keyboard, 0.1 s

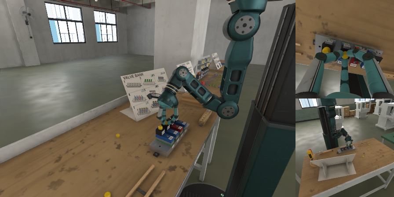R 92 388 645, -3 100 2, 76 1 65, 12, tips 0 -12 151, 13 7 151, -14 8 151. Base. Camera 493, 0 38 93, 100 -1 0

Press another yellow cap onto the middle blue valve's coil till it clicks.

> f2 x12
